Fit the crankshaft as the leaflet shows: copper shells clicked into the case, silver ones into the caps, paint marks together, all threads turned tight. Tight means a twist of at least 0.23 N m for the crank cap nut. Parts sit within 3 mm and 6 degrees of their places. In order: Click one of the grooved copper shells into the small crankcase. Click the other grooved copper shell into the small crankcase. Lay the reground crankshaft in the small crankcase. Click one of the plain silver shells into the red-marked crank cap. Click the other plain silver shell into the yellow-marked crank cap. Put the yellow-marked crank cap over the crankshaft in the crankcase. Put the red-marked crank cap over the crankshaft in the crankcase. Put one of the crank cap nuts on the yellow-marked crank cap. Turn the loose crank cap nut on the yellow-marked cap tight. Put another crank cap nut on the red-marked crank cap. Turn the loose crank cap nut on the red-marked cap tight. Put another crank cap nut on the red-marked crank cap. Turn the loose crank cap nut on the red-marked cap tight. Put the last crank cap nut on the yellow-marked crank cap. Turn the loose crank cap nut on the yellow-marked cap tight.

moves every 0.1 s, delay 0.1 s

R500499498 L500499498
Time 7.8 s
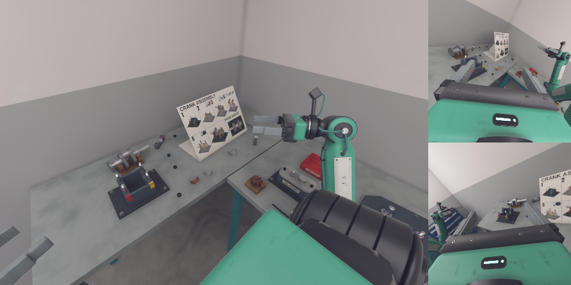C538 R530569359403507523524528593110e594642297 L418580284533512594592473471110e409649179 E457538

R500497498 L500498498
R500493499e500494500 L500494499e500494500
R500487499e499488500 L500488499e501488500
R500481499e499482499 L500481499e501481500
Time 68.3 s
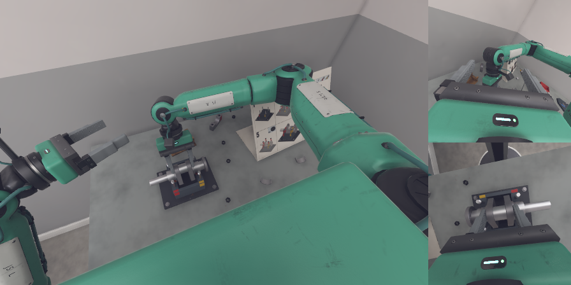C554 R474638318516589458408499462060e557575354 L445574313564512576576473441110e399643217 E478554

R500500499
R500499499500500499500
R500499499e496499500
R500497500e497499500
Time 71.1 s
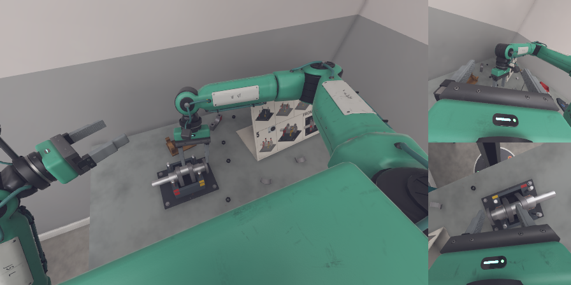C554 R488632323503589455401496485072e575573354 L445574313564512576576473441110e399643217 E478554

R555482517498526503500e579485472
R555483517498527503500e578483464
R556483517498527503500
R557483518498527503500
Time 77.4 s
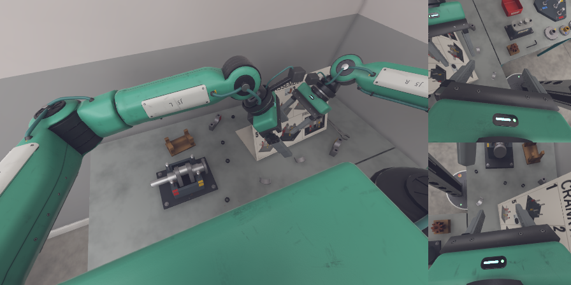C554 R560612350445582484455487588072e652551289 L551591321565575489483500402110e425568308 E478554

hold
L499501498500500500460
L499508498500500500460
L499519498500500500460
L499535498500499500460
L500548498500499499474
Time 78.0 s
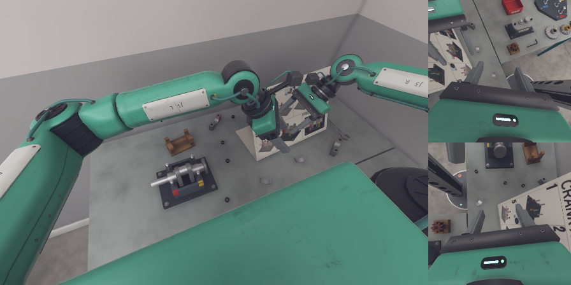C554 R560612350445582484455487588072e652551289 L550595321565575489483500401066e425570307 E478554

L500557498
L499561498500500500500
L499563498
L499562498
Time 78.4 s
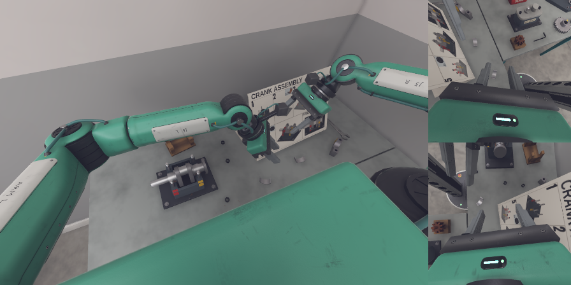C554 R560612350445582484455487588072e652551289 L551618321566574489484500401040e424583304 E478554

L499562498
L499559498
L499553498
L499544498
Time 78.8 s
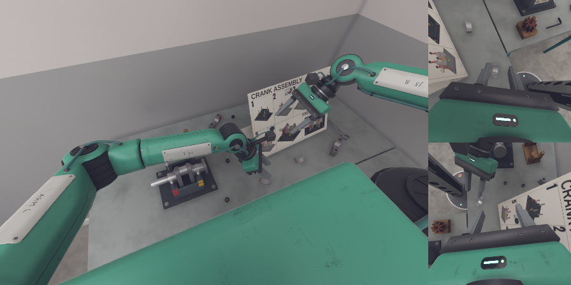C554 R560612350445582484455487588072e652551289 L551644321566574489483500401040e425596299 E478554

L500528498
L500515498
hold
L499501499
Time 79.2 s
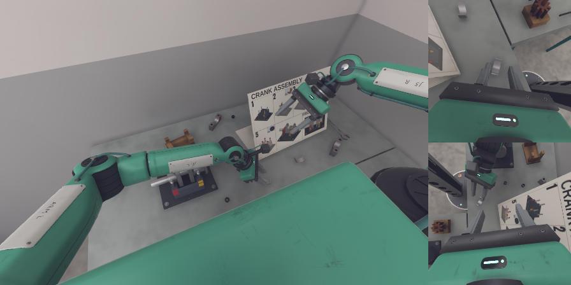C554 R560612350445582484455487588072e652551289 L551657320566574489484500401040e427603295 E478554

hold
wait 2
L502503499500502500500
L504508499500505500500
L506514500500506500500
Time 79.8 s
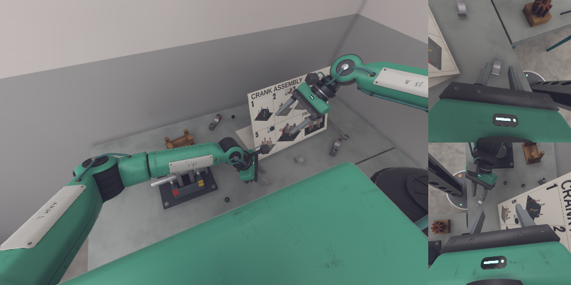C554 R560612350445582484455487588072e652551289 L551658321566574488483500401040e428604295 E478554

L507516501501506500500
L505515500501505500500
L502511499
L499508499
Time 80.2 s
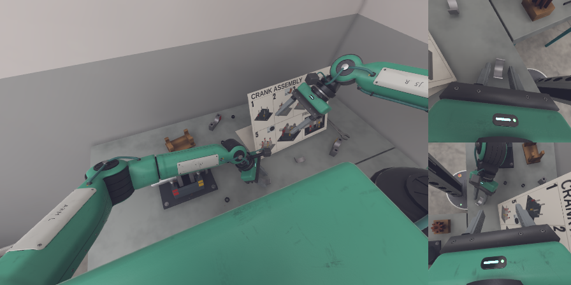C554 R560612350445582484455487588072e652551289 L554665321565574483475500403040e434607294 E478554

L499505499
L499503499500500501500
hold
hold
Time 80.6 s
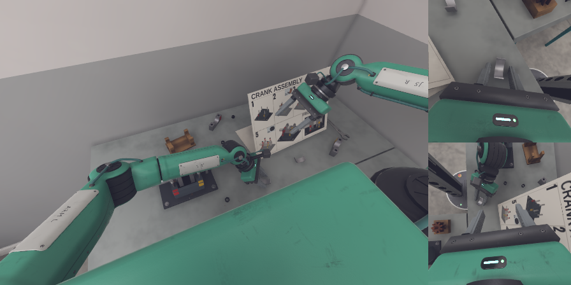C554 R560612350445582484455487588072e652551289 L554666322565574483474500403040e435608294 E478554

hold
L499501499500500500475
L498499499
hold
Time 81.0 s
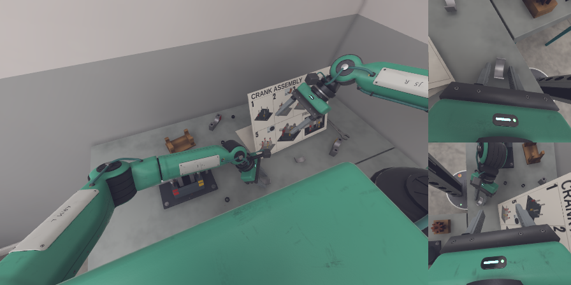C554 R560612350445582484455487588072e652551289 L554666322565574483474500403032e435607294 E478554

hold
hold
L499494499500499500493
L499488500500498500504
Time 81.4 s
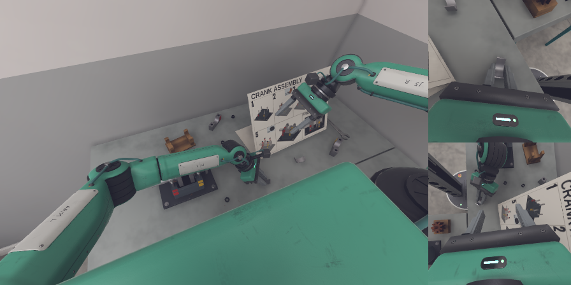C554 R560612350445582484455487588072e652551289 L553666321564574483474500403020e434607294 E478554

L498474503500495500500
L495461508500492500500
L491447515500487500500
L487440521500483500500
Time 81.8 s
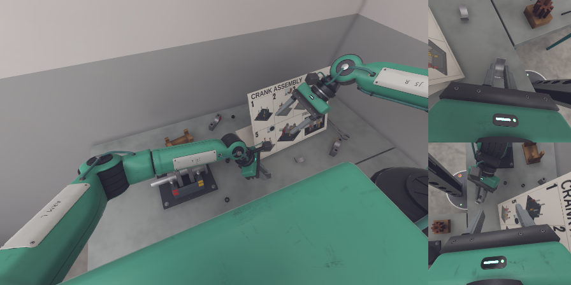C554 R560612350445582484455487588072e652551289 L552654324566575489483500401020e430602296 E478554

L483440528500481500500
L479443534500480500500
L474450541500480500500
L470457546500480500500
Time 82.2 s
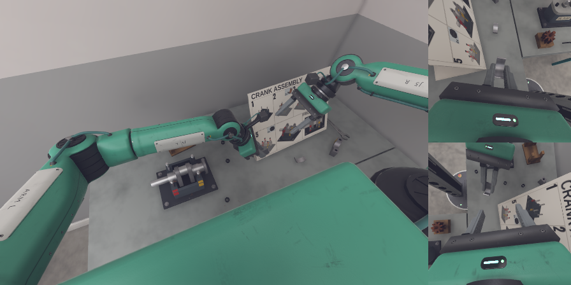C554 R560612350445582484455487588072e652551289 L545630337566575507510500401020e421588301 E478554

L466467551501480499500
L464475554501480499500e486481502
L462486557500480500500
L462495558500480500500
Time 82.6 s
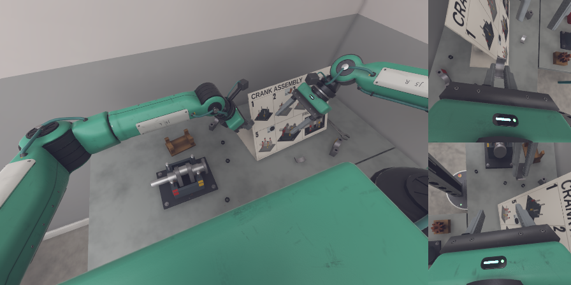C554 R560612350445582484455487588072e652551289 L531618359562574525538500408020e414579303 E478554

L462507557501480500500
L463517554501480500500
L464530550501480500500
L467540545501480500500
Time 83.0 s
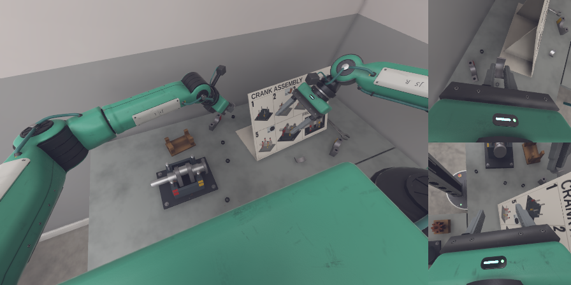C554 R561612350445582484455487588072e652551289 L515622383552575542563500422020e412578302 E478554

L473550537500480501500
L478556529500481501500
L485554519501483500500
L490547511501487500500
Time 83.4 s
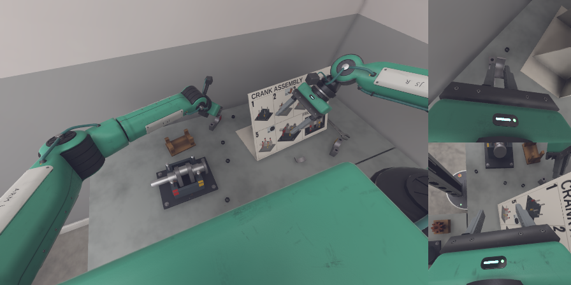C554 R561612349445582484455487588072e652551289 L504643398539575554581500442020e418586301 E478554

L495533504501492500500
L498519500
L500507498
L500502498500500500500
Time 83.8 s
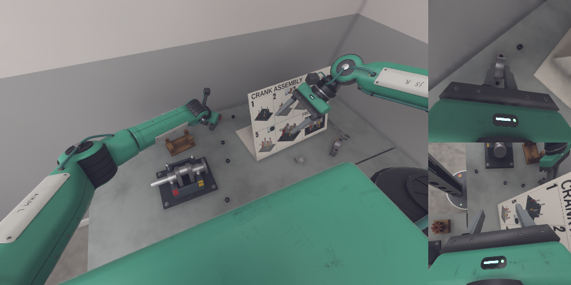C554 R560612349445582484455487588072e652551289 L502655401533574558587500451020e424593300 E478554

L500499498
hold
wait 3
L501502499501499500500
L502506500502499500500
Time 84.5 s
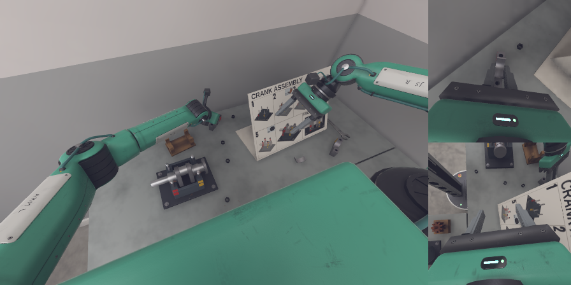C554 R560612349445582484455487588072e652551289 L503655401533574558587500451020e424594300 E478554

L502511500502499500500
L500513499
L500512498501500500500
L500508499
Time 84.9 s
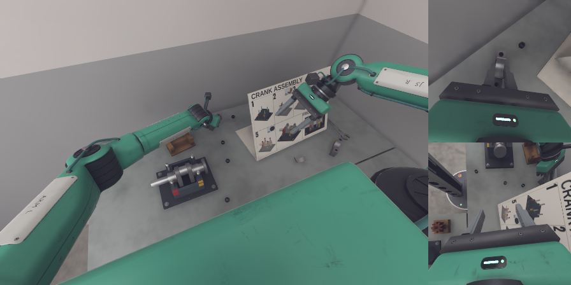C554 R560612349445582484455487588072e652551289 L503660401532573560588501452020e427596299 E478554

L500505498
L500502498
hold
hold
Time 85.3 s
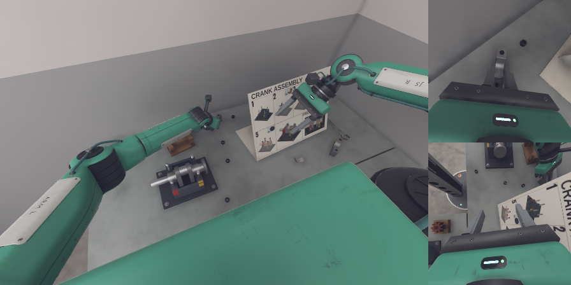C554 R560612349445582484455487588072e652551289 L503662401532573560588501452020e428597298 E478554

L499500498500500500510
L499500498500500500507
hold
L499498499
L500496499
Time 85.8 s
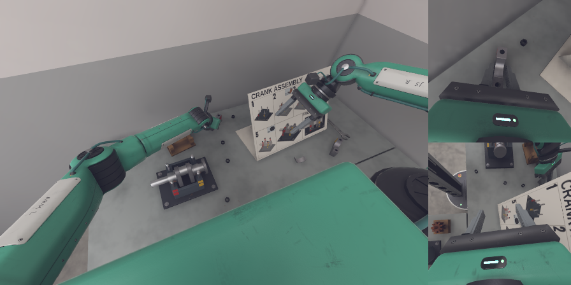C554 R560612349445582484455487588072e652551289 L503663401532573560588501452027e428598298 E478554

L500493500
L501493500
hold
hold
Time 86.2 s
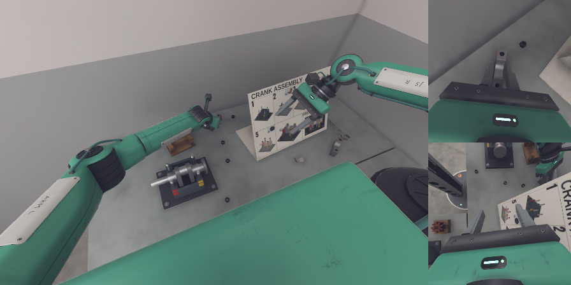C554 R560612349445582484455487588072e652551289 L504661402532573560588501452027e428597299 E478554

hold
L499499499500500500487
hold
hold
hold
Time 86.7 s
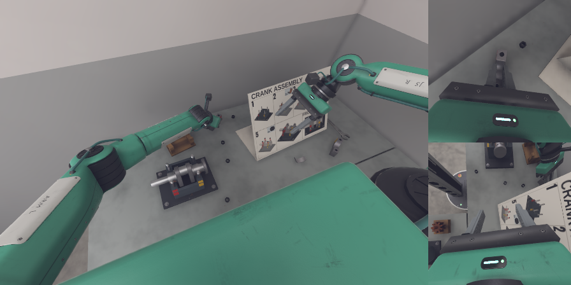C554 R560612349445582484455487588072e652551289 L504661402532573560588501452014e428597299 E478554

L500499498
L499502498
L499504498
L499504498
L500504498
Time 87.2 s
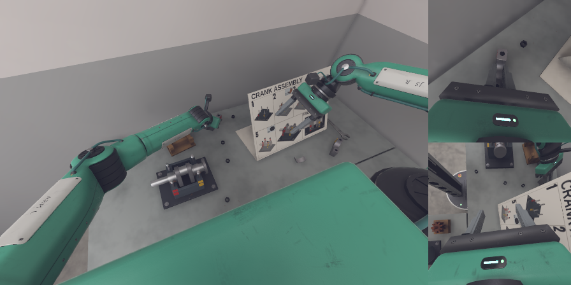C554 R560612349445582484455487588072e652551289 L504662402532573560588501452013e429597299 E478554

L500506498
L500509498
L499511498
L499513498
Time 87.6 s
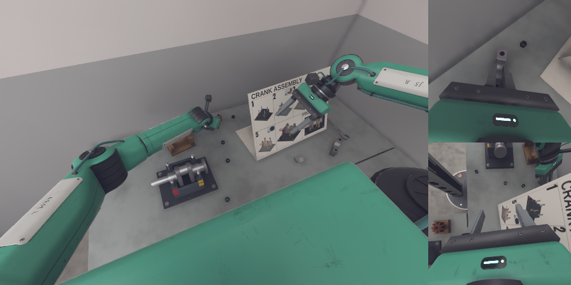C554 R561612350445582484455487588072e652551290 L504663403533572561588501452013e429598299 E478554

L499515498
L499517498
L500500500500500500500
L500500499
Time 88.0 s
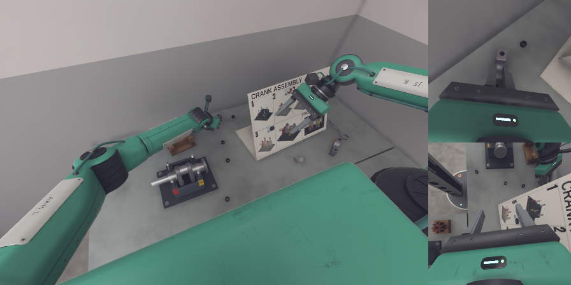C554 R561612350445582484455487588072e652551291 L504663403533572561587501452014e430598300 E478554

L500500500
L499500497499500501500
L499500497
hold
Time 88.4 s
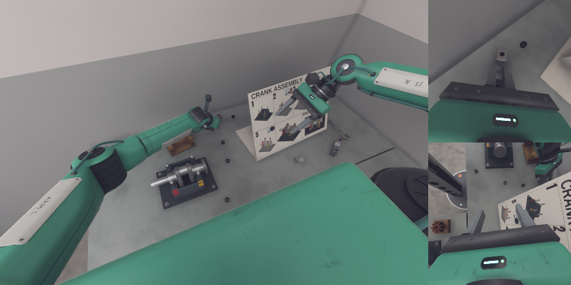C554 R560612350445582484455487588072e652551289 L504662402533572561588501452013e429598298 E478554

R499499499500500500468
R500500502500504500500 L499495497
R501500506499510500500 L499488497
R504501512499519501500 L495476494500499500500
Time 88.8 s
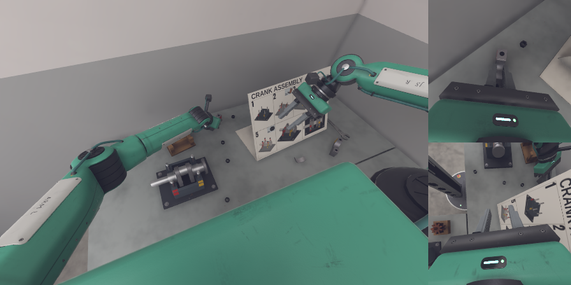C554 R561612350444582486458487590040e652551288 L504662402532573561588501452014e429598298 E478554

R507502518498527502500 L490467489500498500500
R510505521498533502500 L480463479500495500500
R511507522498536501500 L469464470500493500500
R513510521498537501500 L460467462500491499500
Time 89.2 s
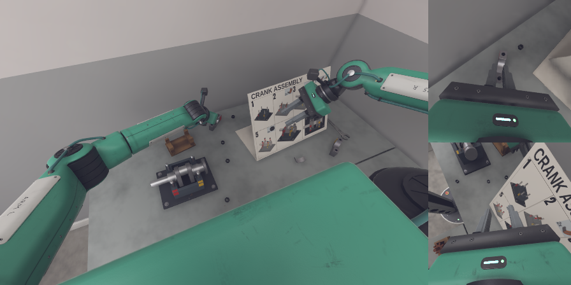C554 R564614359441580506497490599040e653549284 L498649396529573562590501456014e418594298 E478554

R514512519498537502500 L455469458501490499500e445495479
R516515516498537502500 L453470455501489500500
R517517513497537502500e502498495 L453471454500489500500
R517518510497536502500 L454473455500489499500
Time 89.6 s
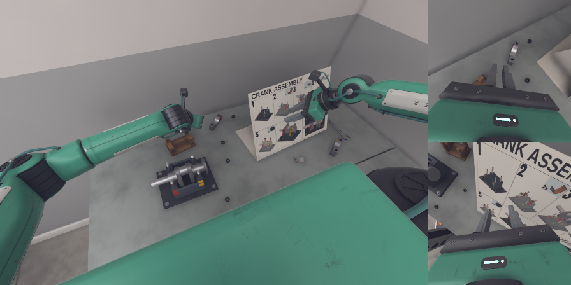C554 R570620367450580533548494588040e655546280 L480636379520572567595501470014e395592290 E478554

R517518507498536502500 L454474456500490500500
R517520503497536501500 L454475456500490500500e460491470
R517519501498536501500 L453474456500490500500e461489468
R517519500498536501500 L454476456500490500500e464489466
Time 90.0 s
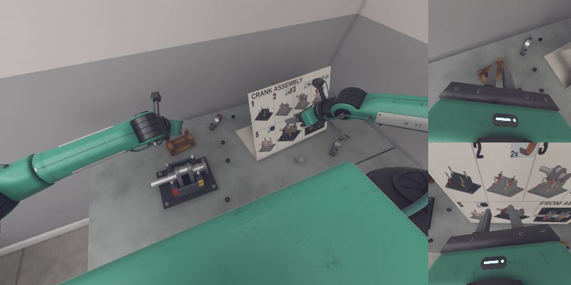C554 R577628370469581550584499554040e655546280 L461625361511571569599501484014e377590277 E478554

R517520497498537502500 L456478457500490500500e466489465
R516521494498537502500 L463482464500491500500
R515521492498537502500 L473488474500494500500
R515520490498537502500 L485494485500497500500
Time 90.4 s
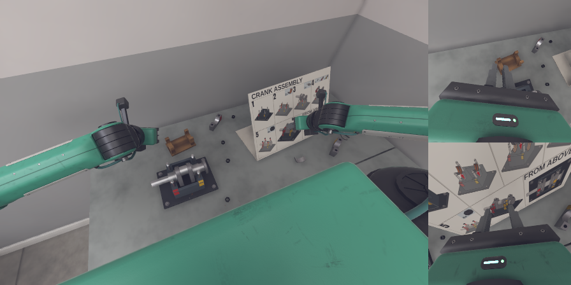C554 R584637369496582557600502505040e654550285 L445617346502571571600501497014e363586263 E478554

R514520486497538502500 L493497493
R512519483497538502500 L498499498
R510518481497537501500
R508516478497537501500
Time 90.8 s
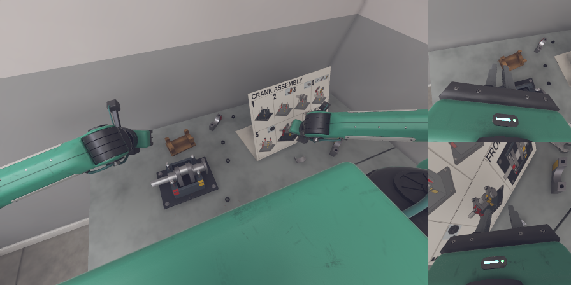C554 R590646363522585548588504453040e650554295 L442616343501571571600501498014e361585259 E478554

R506515475497537502500
R504513474498537502500
R502512473498537502500
R501511474497532501500
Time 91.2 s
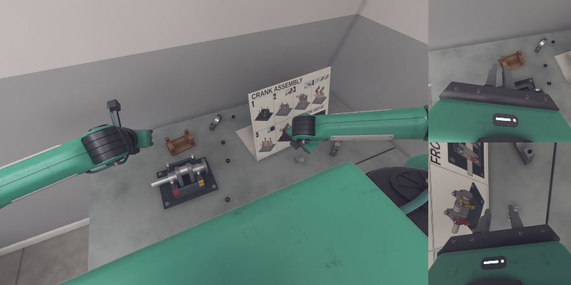C554 R593652354541587528552503415040e646558304 L442616343501571571600501498014e361585259 E478554

R500511478497526501500
R499509485499518501500e494502511
R499508492500510501500e494501509
R499504497e496502505
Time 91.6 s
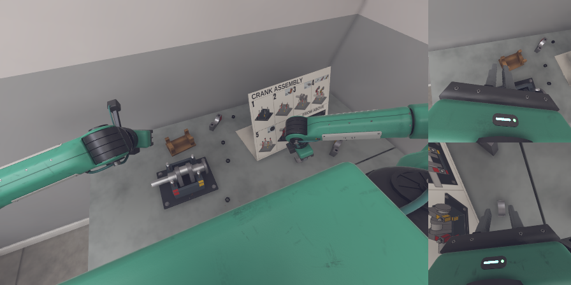C554 R593657346546588511521501402040e643561309 L442616343501571571600501498014e361585259 E478554

hold
hold
R499499499500500500500
R499499499
hold
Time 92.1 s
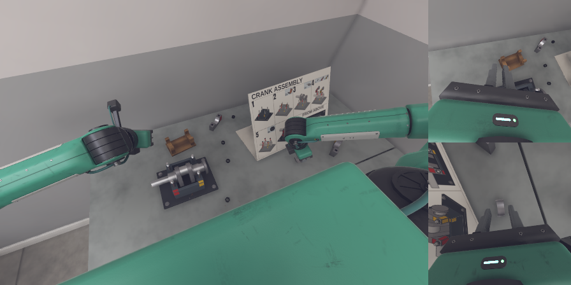C554 R593658346546588510520500402040e642561310 L442616343501571571600501498014e361585259 E478554

hold
R501504499500501500500
R501509499500502500500
R501515499500503500500
R501517499500503499500
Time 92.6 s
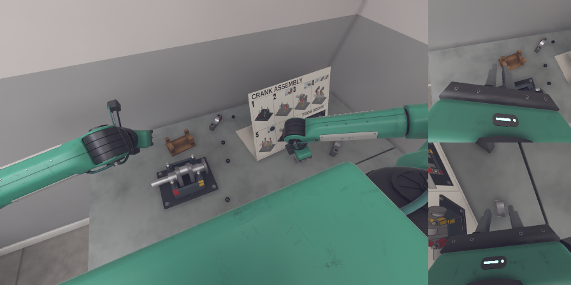C554 R593660346546588509518500402040e642562311 L442616343501571571600501498014e361585259 E478554

R501516498
R500511499500501500500
R499508499
R499505498
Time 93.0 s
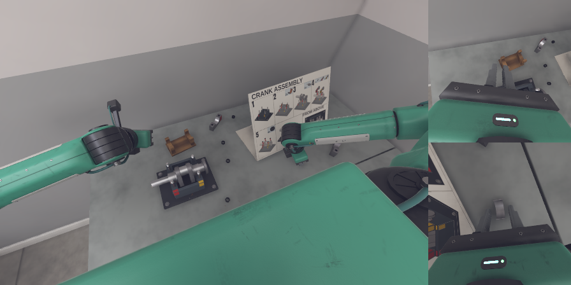C554 R594667346547588507516500401040e640565313 L442616343501571571600501498014e361585259 E478554

hold
hold
R500501499
R500502499
hold
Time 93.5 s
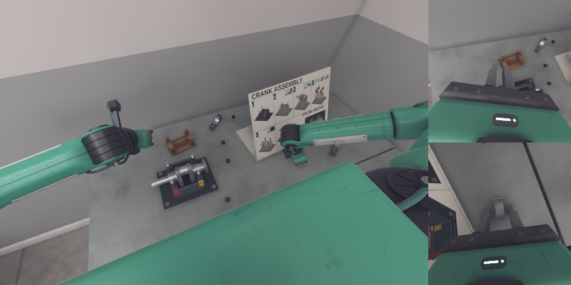C554 R594668346547588507515500401040e640566314 L442616343501571571600501498014e361585259 E478554

hold
R500501499501500500475
R500499499
hold
hold
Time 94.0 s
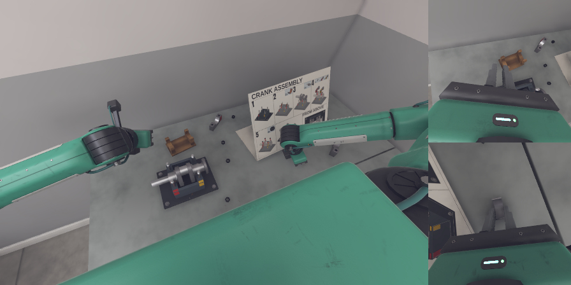C554 R594668346547588507515500401019e639566314 L442616343501571571600501498014e361585260 E478554

hold
R500499499500500500493
R500499499500500500504
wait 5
R500499500
hold
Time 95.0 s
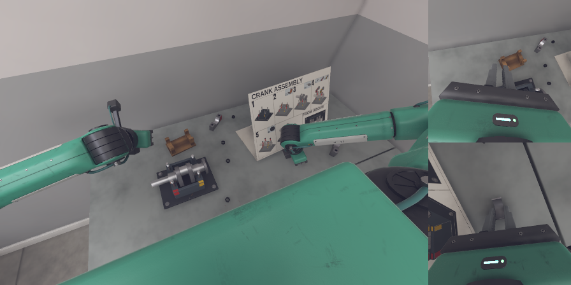C554 R594668346547588507515500401019e639566314 L442616343501571571600501498014e361585259 E478554

hold
hold
R500496499
R502490499500498500500
R509480502500494500500
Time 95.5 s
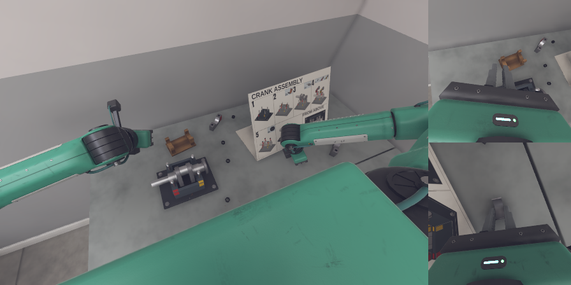C554 R594667346547588507516500401019e640565313 L442616343501571571600501498014e361585259 E478554

R519471505500489500500
R534467510500482500500
R545468514500477500500
R554473517500474500500
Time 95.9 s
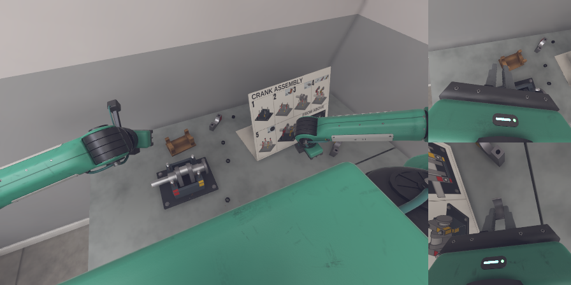C554 R604656350544588516535500406019e647558303 L442616343501571571600501498014e361585259 E478554

R558481518500473499500e519478448
R560490519501473499500e513481454
R556498519501474500500e508486465
R548506515500478499500
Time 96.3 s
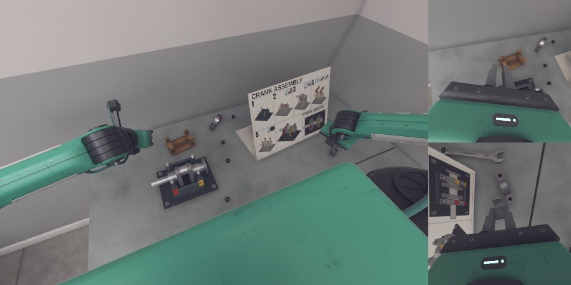C554 R628650358535588531567500426019e654548282 L442616343501571571600501498014e361585260 E478554

R536512511500483499500
R520513506500489500500
R508510502
hold
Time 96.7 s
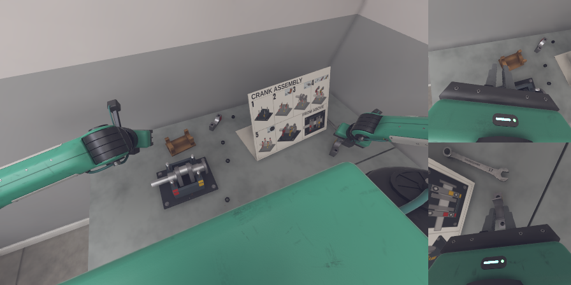C554 R641655363527588538581500442019e655545276 L442616343501571571600501498014e360585259 E478554

R499500499
hold
hold
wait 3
R498503497500499500500
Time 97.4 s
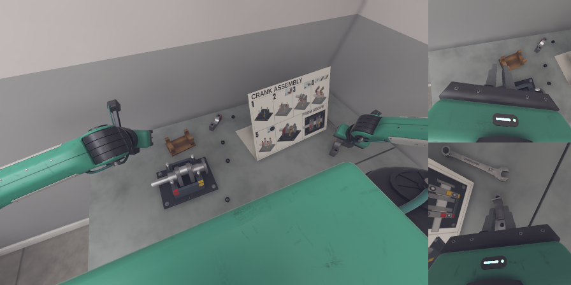C554 R641656363528588538581500442019e655546277 L442616343501571571600501498014e360585259 E478554

R497507496
R497513496
R498515497
R498515499
